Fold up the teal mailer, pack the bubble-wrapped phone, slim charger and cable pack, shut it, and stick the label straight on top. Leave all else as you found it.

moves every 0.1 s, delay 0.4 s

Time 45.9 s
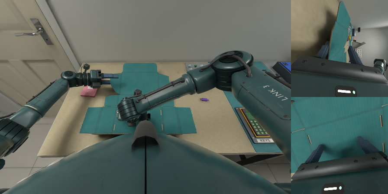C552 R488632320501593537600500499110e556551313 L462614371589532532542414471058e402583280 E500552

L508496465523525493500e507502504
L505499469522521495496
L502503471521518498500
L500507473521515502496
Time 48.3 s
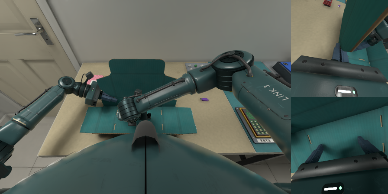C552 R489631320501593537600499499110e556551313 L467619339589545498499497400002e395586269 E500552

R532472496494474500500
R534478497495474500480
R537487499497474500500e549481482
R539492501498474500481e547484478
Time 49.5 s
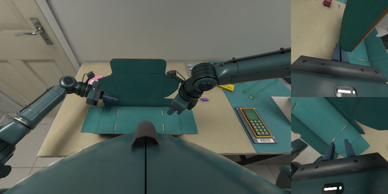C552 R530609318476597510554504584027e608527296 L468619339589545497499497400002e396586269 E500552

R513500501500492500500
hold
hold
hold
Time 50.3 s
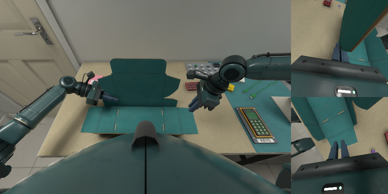C552 R547608318475597499518505598010e621527282 L468618339589545497499497400002e396586269 E500552

hold
R499504513502499505503
R497508527505498512496
R495511540508497520500
R494513548510497524489
R491517546510498522500
R486521536508499516500
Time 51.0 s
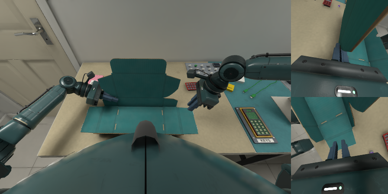C552 R547609322469595501517504598013e621527282 L468618339589545497499497400002e396586269 E500552

R479527522504500509500e484524517
R475530511501501503500e481516520
R483521500500506501500e490507510
R495508492499511501500e503497497
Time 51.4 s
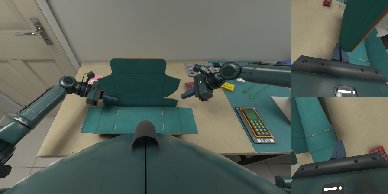C552 R543616340441580511513496599000e621539282 L468618339589545497499497400002e395586269 E500552

R502502489499514502500e507490494
R502501489499514502500e505485497
R501501489498514502500
R501501489498513502500e499482503
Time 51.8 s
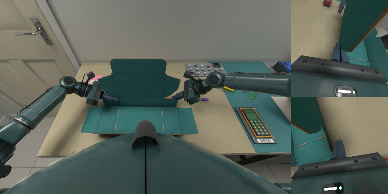C552 R535626343437576516519496598000e615547288 L468619339589545497499497400002e396586269 E500552

R500501489498511501500e500488501
R497501491497510501500e502501497
R496501492497509501500e506514491
R497501493498509501500e509518487
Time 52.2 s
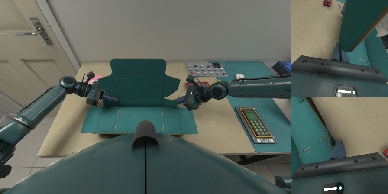C552 R536626339440575528540498592000e617540287 L468619339589545497499497400002e396586269 E500552

R498501493499509500500e508521486
R499500494499509500500
R498500494498509500500
R498500493498509500500
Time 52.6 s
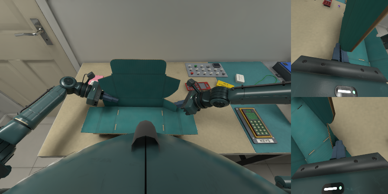C552 R535626334443575533553502585000e618540286 L468619339589545497498497400002e396586269 E500552

R497500493499508501500
R493501490498512500500
R482501484496523497500
R470500484495531496500
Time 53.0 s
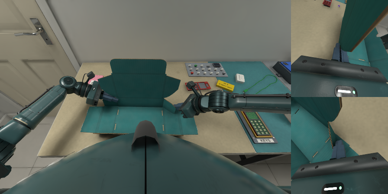C552 R534626331449576539564504577000e621547280 L468619339589545497498497400002e396586269 E500552

R464499492495530497500
R463500500495525498500
R466500509497518498500
R472501515499511498500
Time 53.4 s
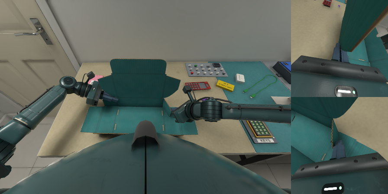C552 R528626326462579548582504557000e620556279 L468619339589545497498497400002e396586269 E500552

R479501519499505499500
R487501518
R494501510
R503500498500499501500
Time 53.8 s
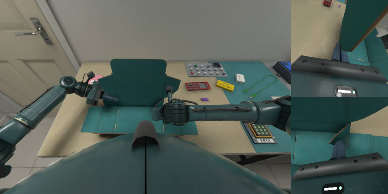C552 R514625327483583553596503526000e600571292 L468619339589545497498497400002e396586269 E500552

R515500484500496501500
R526500477501491501500
R535500482503484502500e549481472
R541499487503477502500e556467465
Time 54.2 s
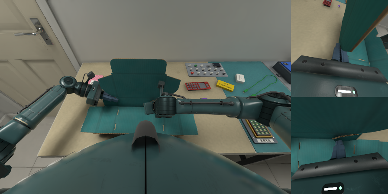C552 R509625332485583553597503524000e592572296 L468619339589545497498497400002e396586269 E500552

R543494486500470500500
R539490484499467499500
R532490485499470500500
R526492486499474500500
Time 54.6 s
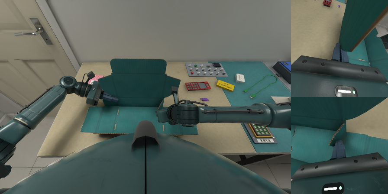C552 R521625324473581552591504541000e606568288 L468619339589545497498497400002e396586269 E500552

R524493485500476500500
R520494477501475501500
R516496469501474501500
R512498461502472502500
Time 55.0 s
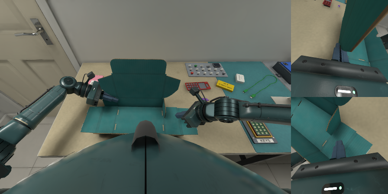C552 R537621317453582534564505577000e626550272 L468619339589545497498497400002e396586269 E500552

R508499453503470504500
R499504458503475504500
R487512474502484502500
R476520489501492500500
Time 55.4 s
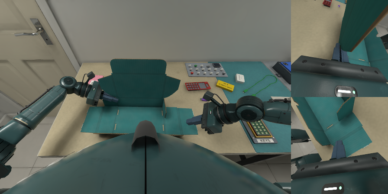C552 R546619306443580515531504595000e632541260 L468619339589545497498497400002e396586269 E500552

R470524499500497500500e487512541
R475519501
R488508502
hold
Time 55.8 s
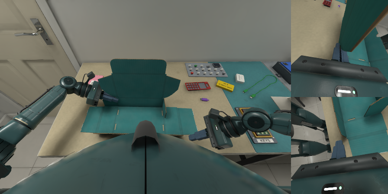C552 R544622291437577500501501600000e634541254 L468619339589545497499497400002e396586269 E500552

hold
R501497515
R501493530
R496491536
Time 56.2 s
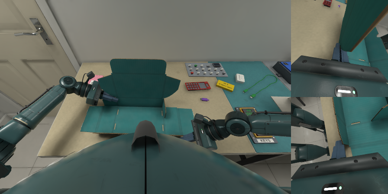C552 R536628291437577499500501600000e629545267 L467619339589545497499497400002e395586269 E500552

R489489535
R480489530
R472491523e482499530
R466495514e478499532
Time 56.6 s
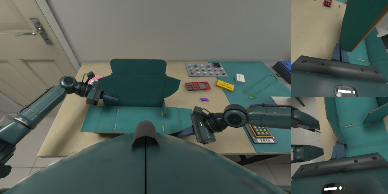C552 R536626299437577499499501600000e628545269 L468619339589545498499497400002e396586269 E500552

R463499504e478501529
R466503493e478505524
R471505486500500501500e483506517
R479506485
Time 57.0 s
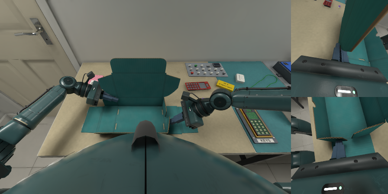C552 R526622310437578499499501600000e622545280 L468618339589545498499497400002e396586269 E500552

R487505487
R494503492
R500500499
R510497510
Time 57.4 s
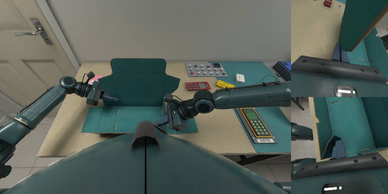C552 R512623307437577499499501600000e613546291 L468619339589545498499497400002e396586269 E500552

R521494519
R532495518
R540496512500500499510
R546495506500500498500
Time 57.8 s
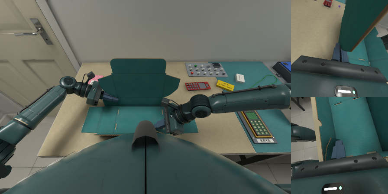C552 R510624304436577499499501600000e611548292 L468619339589545498499497400002e396586269 E500552

R548494503500500496521
R541498503500500490500e513486482
R531501506500500484520
R526503507499500480500
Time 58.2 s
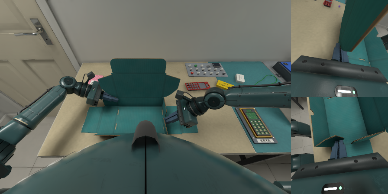C552 R525622311437578499499501600007e618544285 L468619339589545498499497400002e396586269 E500552

R526503507499501479521
R526502508500501479500
R526502507500501479521
R526502507500501478500
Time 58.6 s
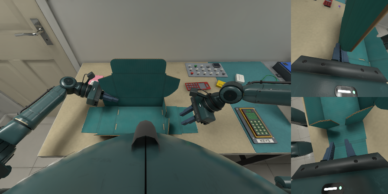C552 R542621313451587499500501600037e625539276 L468619339589545498499497400002e396586269 E500552

R526502507500500479521e488489516
R525503507500500480500
R523505507500501482523
R515512504500501487500e490507512
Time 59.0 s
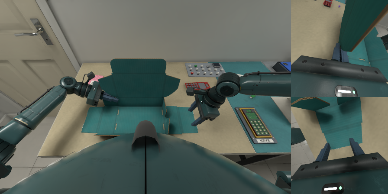C552 R553622316482598499501501600067e622535281 L468619339589545498499497400002e396586269 E500552

R508519502500500492517e494515509
R503521501e494515506
R500520501500500499500
R499517501
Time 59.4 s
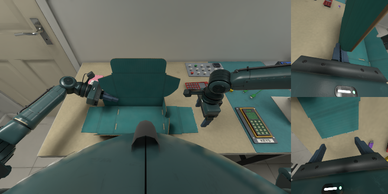C552 R564623319510599500502500600097e617531287 L468619339589545498499497400002e396586269 E500552

R500512501
R500507500
hold
hold
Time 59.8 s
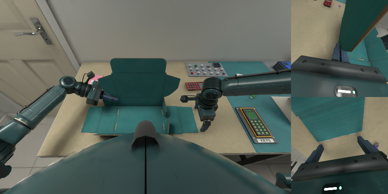C552 R565632319515599500502500600109e614537291 L468618339589545498499497400002e396586269 E500552

R497504502
R494502503501499500500
R490502503
R489502502
R491502501
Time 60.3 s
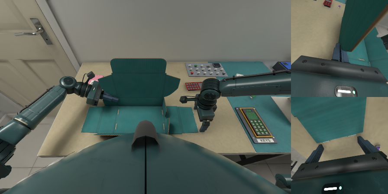C552 R565633319515599499502501600109e614538291 L468619339589545498499498400002e396586269 E500552

hold
R495501501498501502500
R496500501496502502500
R495499501494502502500
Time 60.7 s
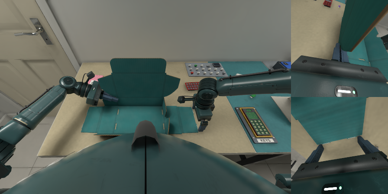C552 R563632320516599499500501600109e612538293 L468618339589545498499497400002e395586269 E500552

R495499501493501502500
R495497501495499502500
R495495501497497502500
R495491500498497503500
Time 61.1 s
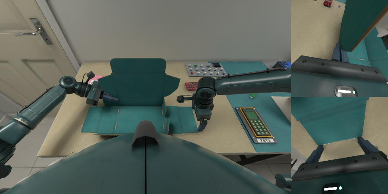C552 R562632320516599496500504600109e611538294 L468618339589545498499498400002e395586269 E500552

R494489501500498506500
R492494501503499516500
R490501501505498526500
R487502500504498534500e530507462
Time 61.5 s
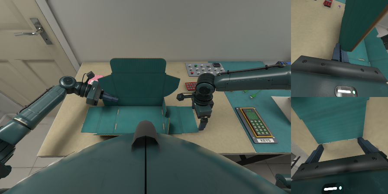C552 R562631320517598490499510600109e610538294 L467618339589545498499497400002e395586269 E500552

R483498500503498537500
R479494500503498537500
R477493500502498534500
R479495501501499526500
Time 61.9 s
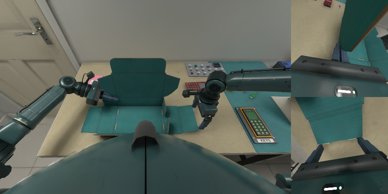C552 R561629320496600494498506600109e618538286 L467618339589545498499497400002e395586269 E500552

R482496501500499518500
R481500498500500509500
R479505493500501501500
R478499480500500497500
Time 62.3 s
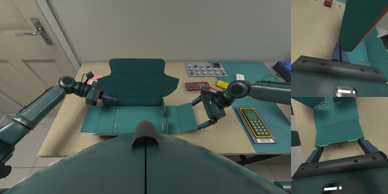C552 R555627319447585497497502600109e627543272 L467619339589545498499497400002e395586269 E500552

R474494467498498496500
R479489470501499490500e499486505
R483486473504501485500e497483509
R483486476505503483500e495491512
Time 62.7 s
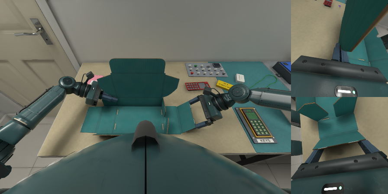C552 R549626319435576501500499600109e627546270 L466619339589545498499497400002e395586269 E500552

R482489483508503479500e486505524
R481490492512504475500e472512542
R478490497514504474500e456514557
R476490499515503476500e441514561
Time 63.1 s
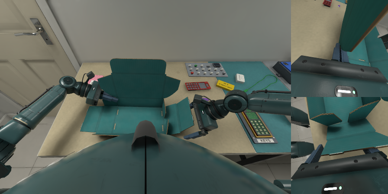C552 R540622306447585503500497600109e627541272 L467619339589545497498497400002e396586269 E500552

R476492502513502481500
R477494506508500488500
R483497508503500494500
R492499505
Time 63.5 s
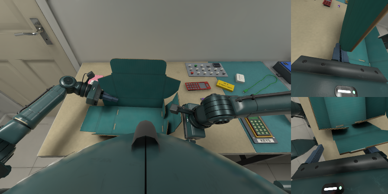C552 R532617301480596520502480598109e615544288 L467619339589545497498497400002e396586269 E500552

hold
R499501500499499500500
hold
hold
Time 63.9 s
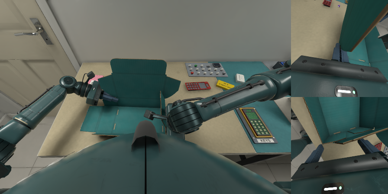C552 R523614303500594533499467594109e594547304 L468619339589545497498497400002e396586269 E500552

R495501514
R491501527
R489501529499500500500
R489501525497500500500
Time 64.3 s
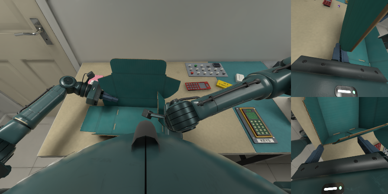C552 R522614303500594533499467594109e593547305 L467619339589545497498497400002e396586269 E500552

R485502518495499501500
R482504511492499501489
R481506506489500501500
R483507502486501501478
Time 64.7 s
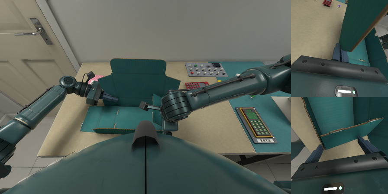C552 R520614311501594533499467595109e592546306 L467619339589545498499497400002e396586269 E500552

R487510499486501502500 L503509496
R490514496486501503476
R494515495485502502500
R499516493484502501478
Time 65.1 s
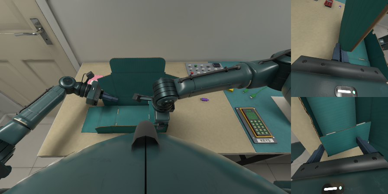C552 R514616315502598520498480598099e586547308 L467619340589545499500498400002e395586269 E500552

R503516491483502500500
R507514489482502499479e499509498
R509511487483501498500
R511510487484501498483
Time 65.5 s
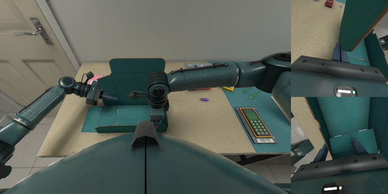C552 R511619312502600497498503600070e583550309 L467619340589545500500499400002e395586269 E500552

R512507487484502498500
R515506489486502497500
R516503493491501498500
R515500497
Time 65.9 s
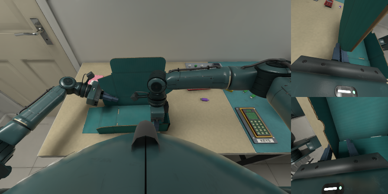C552 R512624306504596472499528596041e582554308 L468619339589545499500498400002e396586269 E500552

R511497500
R509497502
R506500501
R504502500
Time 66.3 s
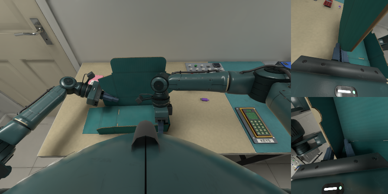C552 R517626301506589454502546589031e584557306 L468619339589545498500497400002e396586269 E500552

R503506498
R503510495
R503514493
R502516492
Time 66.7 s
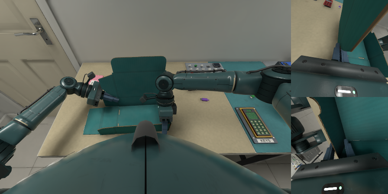C552 R520625301505589454502546589031e587557305 L468619339589545498500497400002e396587269 E500552

R500518491
R499519490
R496518489
R493516488
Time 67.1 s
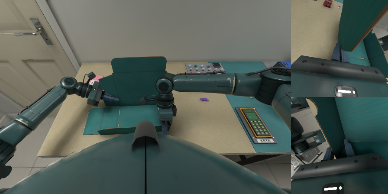C552 R520627301505589455501545589031e587558305 L469619339589545498500497400002e396587269 E500552

R492515487
R492513489
R492505493
R490495497492497501511e488499505
